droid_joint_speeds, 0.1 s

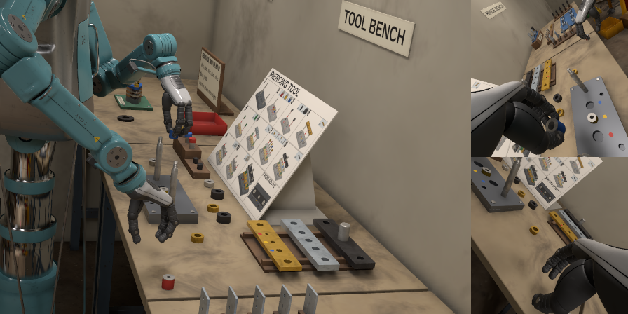R joints -22 83 -22 107 67 -11 -2, 320 -415 889, -1 0 -100, 90 44 0, 36, tips 15 21 124, 24 73 125, 7 72 125. L joints 21 12 -42 122 22 -88 4, 357 5 996, 0 0 -100, -65 76 0, 16, tips 15 -30 124, 24 -61 125, 6 -62 125. Torso joints 430. Base. Camera 325 -1789 1520, 10 95 -31, 99 -7 12

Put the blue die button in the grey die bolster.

[0.12, -0.10, 0.04, -0.41, 1.66, -0.11, -1.79, 0.62, 0.000, 0.000, 0.000, 0.000, 0.000, 0.000, 0.000, 0.000, 0.000, 0.00, 0.01, -0.01, 0.01, 0.01, 0.00, 0.01, 0.99, 0.000, 0.000, 0.000, 0.000, 0.000, 0.000, 0.000, 0.000, 0.000, 0.000, 0.000, 0.000, 0.00]
